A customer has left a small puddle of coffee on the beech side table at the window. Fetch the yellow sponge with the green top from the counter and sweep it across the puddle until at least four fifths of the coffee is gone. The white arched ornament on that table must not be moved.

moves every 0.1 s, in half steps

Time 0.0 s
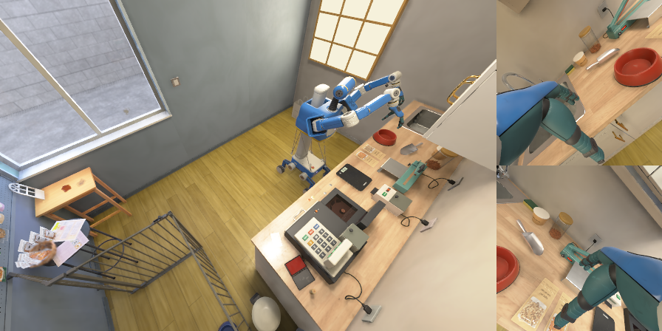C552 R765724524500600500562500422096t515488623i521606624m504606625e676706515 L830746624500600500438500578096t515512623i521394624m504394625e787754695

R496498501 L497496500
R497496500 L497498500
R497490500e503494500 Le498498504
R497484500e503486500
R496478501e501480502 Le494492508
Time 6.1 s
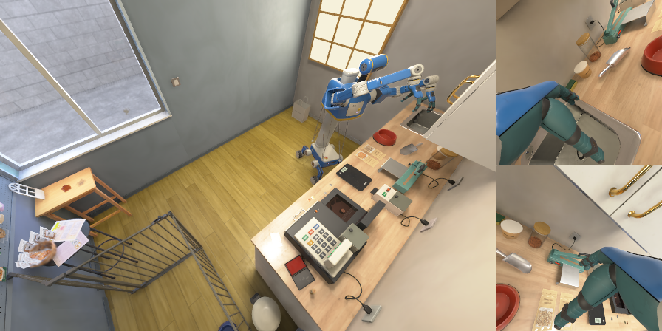C552 R784694535500600500525500403096t515488623i521606624m504606625e699676563 L884746600500600500475500597096t515512623i521394624m504394625e874755681

Le505546447
L500498496t500496501i500505501m500505500e505534453
L507500477500498500500e506502478
L517504455500494500500i500507501m500505500e509464504
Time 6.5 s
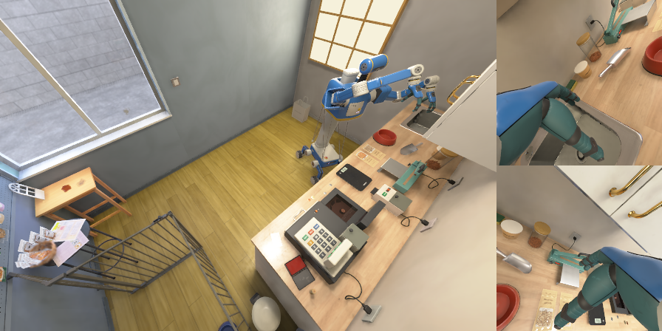C552 R784694535500600500525500403096t515488623i521606624m504606625e699676562 L885746598499600500474500597096t515509624i521399625m504398625e875761673

L528508429500490500500t500494500m500505500e513442504
L534514410498488499500t500493502i500503501m500502501e516444485
L540516399497484496500t500498500i500500499m500501500
L539518395497482496500t500490501i500506501m500503500e517454451
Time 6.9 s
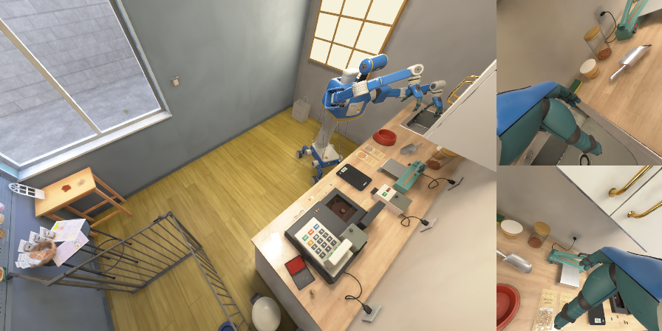C552 R784694535500600500525500403096t515488623i521606624m504606625e699676562 L892749581500600500466500594087t515503625i521403626m504401626e878749670

L539518395496480498500t501475501i500516502m500509500e516452439
L539520395496478498500t500503499i500499500m500501500e512458437
L540520397495478497500t500509499e510466429
L540522397495480497500t499514498e506492414
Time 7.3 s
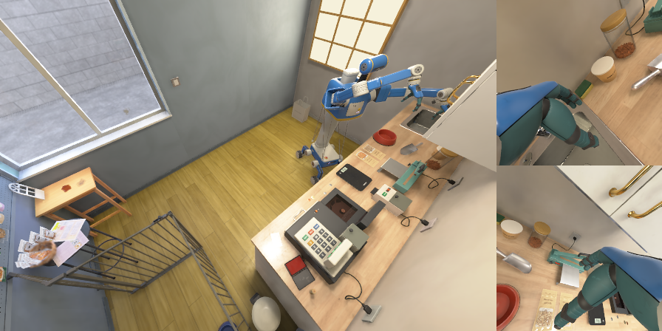C552 R784694535500600500525500403096t515488623i521606624m504606625e699676563 L901754560501600500453500588078t516498626i521407626m504404626e881740657

L543524396496480498500
L540526395496480498500
L538530394496482498500
L535532399497486496500
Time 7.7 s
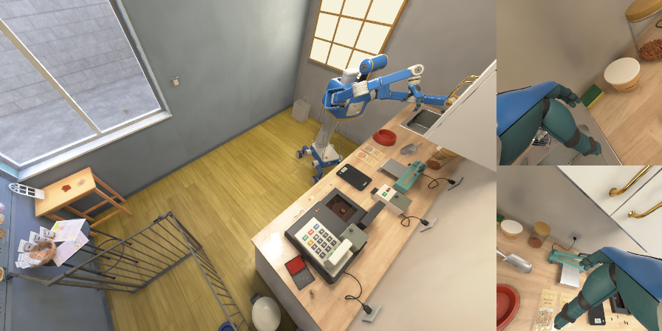C552 R784694535500600500525500403096t515488623i521606624m504606625e699676563 L910760539501600499441502581085t515503624i521403626m504403626e880744635

L533532403497490496500
L531530413497492496500
L525526430
L516518452
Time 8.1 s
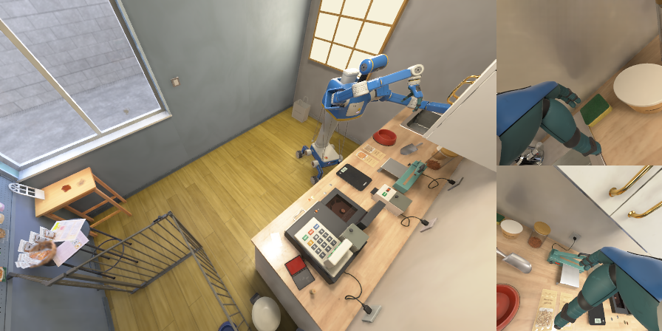C552 R784694535500600500525500403096t515488623i521606624m504606625e699676563 L917767521502600498437502577085t515503624i521403626m504403625e874745616

L507508477
hold
L497496501
hold
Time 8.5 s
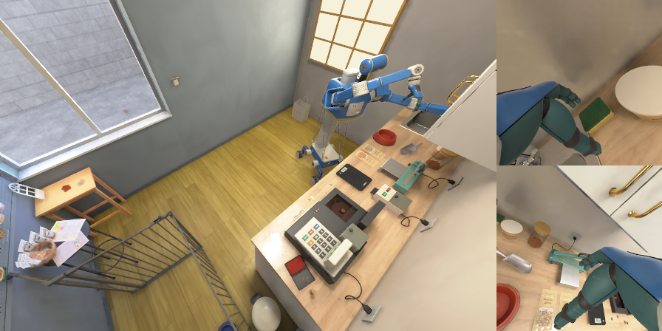C552 R784694535500600500525500403096t515488623i521606624m504606625e699676563 L918769518502600498437503578085t515503624i521403626m504403625e872745612

Lt500498500i500501500m500502500
R497498501 L503502493t500493501i500503500
L515512483t500499500i500500499m500501500
L525524472t500491501i500505501m500503500
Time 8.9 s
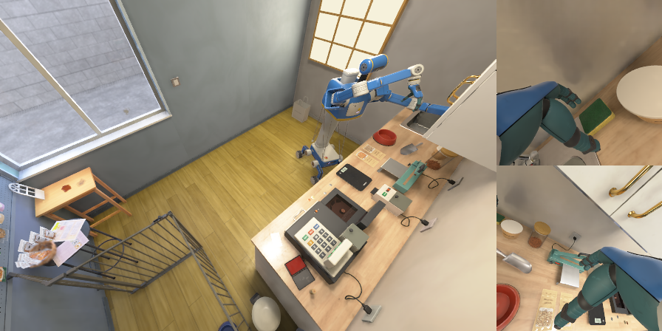C552 R784694535500600500525500403096t515488623i521606624m504606625e699676563 L920770516502600497437503578080t515499625i521405626m504404625e871745610

L531534464t500501500i500501500m500501500
L530540466t500490501i500507501m500504500
L525544470498498499500t500503499i500498499m500501500
L516550481t500495500i500503500m500503500
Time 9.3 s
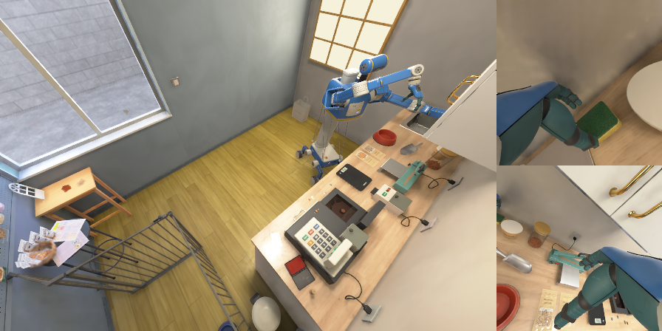C552 R784694535500600500525500403096t515488623i521606624m504606625e699676563 L926779509502600497437503577071t515494625i521410626m504407625e863741597

L506556492t500506499i500497499m500499500
L500554500e468492465
L496542503e482504482
L493526505i500499500e505522504
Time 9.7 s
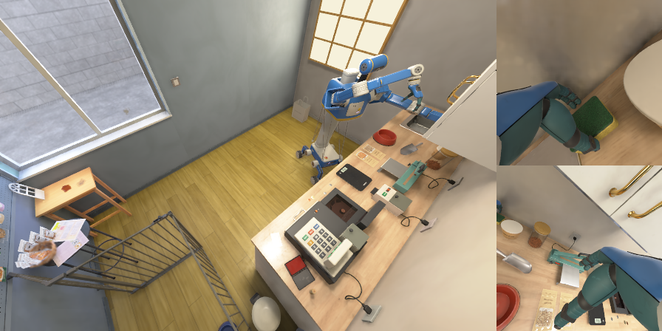C552 R784694535500600500525500403096t515488623i521606624m504606625e699676563 L927790507502600497436504577077t515499625i521407625m504407625e857739590

L492512507e514522513
Re504504500 L495500506e505510507
Le500502496
hold
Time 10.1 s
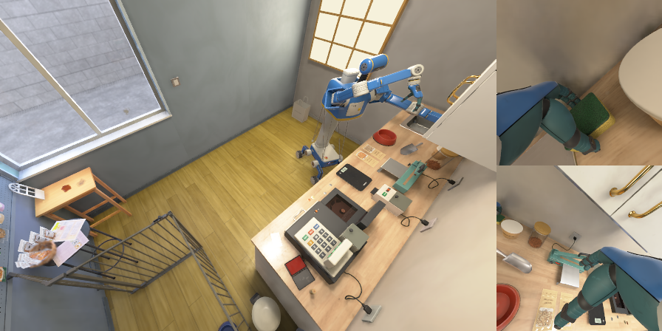C552 R784694535500600500525500403096t515488623i521606624m504606625e699676563 L927792508502600497436504577078t515500624i521407625m504407625e859742592

hold
hold
hold
hold
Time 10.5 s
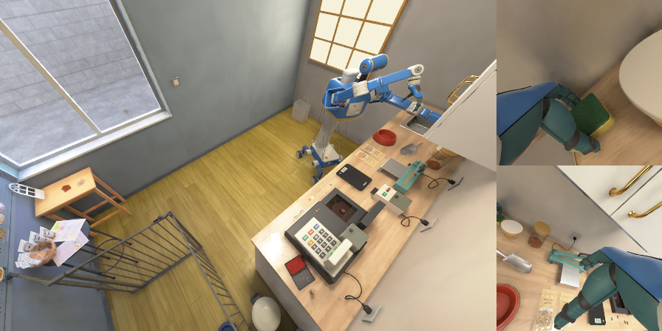C552 R784694535500600500525500403096t515488623i521606624m504606625e699676563 L927792507502600497436504577078t515500624i521407625m504407625e859742592

L496494505
L497490505
hold
hold
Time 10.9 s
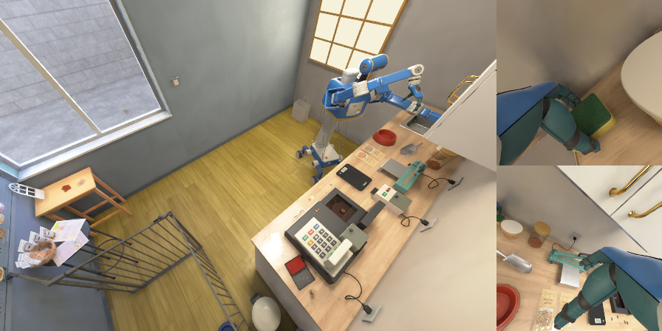C552 R784694535500600500525500403096t515488623i521606624m504606625e699676563 L928791508502600497436504577078t515500624i521407625m504407625e858741592

hold
R475498497 Lt500491500i500510500m500509500
R450498489 L494490504t500489500i500512500m500512500
R426496482 L490472506t500489500i500512500m500512500
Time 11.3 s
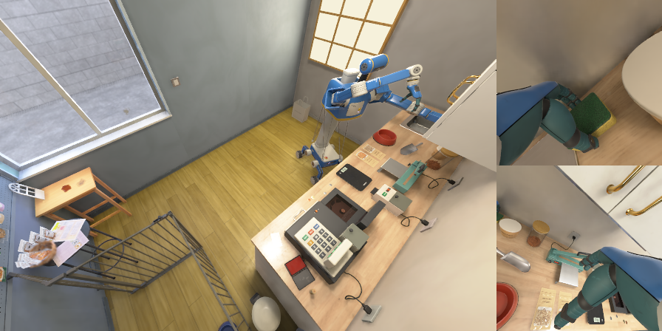C552 R780694534500600500525500403096t515488623i521606624m504606625e695676562 L928791508502600497436504577064t515493625i521415625m504414626e859741592

R414496481 L485448513t500490500i500512500m500512500
R409496481 L476426522t500490500i500505500m500505500e546510556
R411498482 L466410526t500490500i500505500m500506500e545494555
R413496483 L446410529t500494499i500505499m500504499
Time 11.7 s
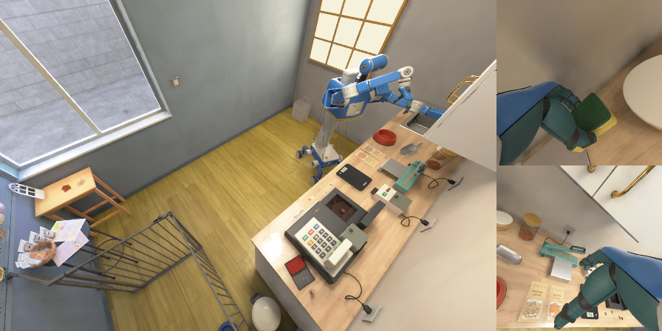C552 R763694529500600500525500403096t515488623i521606624m504606625e680679561 L924778511503600497436504577051t515487625i521421626m504421626e867743603

R414496481 L426418529499502502500t501479496i500517497m500510497
R413498478 L406440530500504500500t503463489i499527493m500516495
R413498478 L393460528500506500500t504459486i499528491m500518495
R425498482 L389480527502508501500t503467489i499523493m500515497
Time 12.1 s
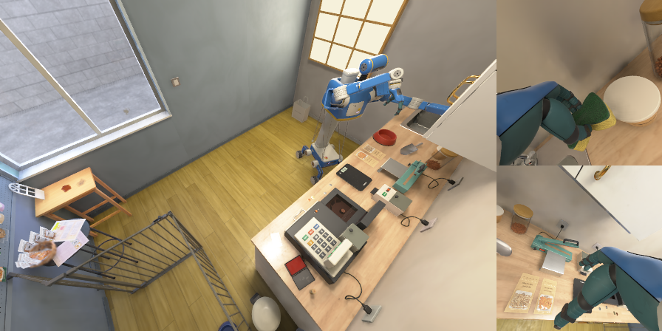C552 R746694525500600500525500403096t515488623i521606624m504606625e666684563 L907766516503600497438505578022t516470622i520436623m504432623e874744615

R440498487 L386488525501510503500t502479493i500516495
R467498495 L386492525501512503500t501487497i500512498m500508499
L386494525499514502500t500492499i500508499m500506500e507506521
R499496502 L387494523499514502500t500495500i500506500e505502513
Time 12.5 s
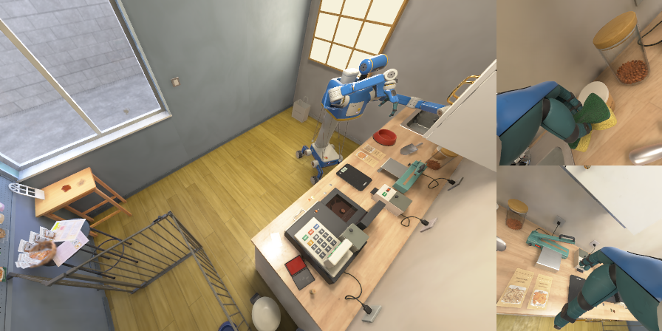C552 R738694523500600500525500403096t515488623i521606624m504606625e660686564 L884765521503600497444504583022t516472623i521437625m504435625e876746622

R499498502 L389494524501514503500t499495499
L386492525501514503500t500494499i500506499m500506499
L386492525500516500500t500493499i500505499
L386494525500516500500t500493499m500505499
